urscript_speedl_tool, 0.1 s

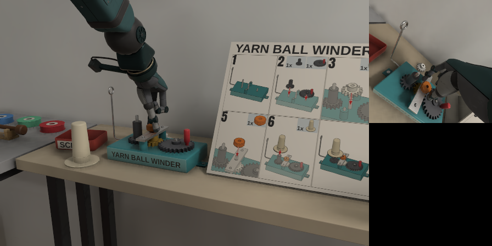R -77 238 842, 0 100 0, 44 0 90, 8, tips -3 30 125, 33 62 126, 7 44 72. Base. Camera 1062, 0 27 96, 100 2 0

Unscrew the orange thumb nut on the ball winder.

speedl(in_tool([0.000, 0.000, 0.000, 0.00, 0.00, 0.00]), a=5)
rq_move(201)
set_thumb([0.068, -0.021, 0.000])
set_index([-0.079, 0.017, 0.000])
set_middle([0.000, 0.000, 0.000])
set_base([0.000, 0.000, 0.00])
